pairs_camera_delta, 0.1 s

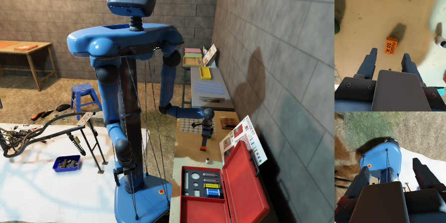R -218 365 1108, -2 86 51, -93 17 -33, 94. L 259 209 1426, -3 86 51, -24 49 -84, 56. Base. Camera 980, 2 -86 -51

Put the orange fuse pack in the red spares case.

R: position x=+0 y=+0 z=+0 | L: position x=-1 y=+8 z=+4 rotation rx=+0.0 ry=+0.7 rz=-0.1 grip=-6 | base forward=+0 left=+0 turn_left=+0.0
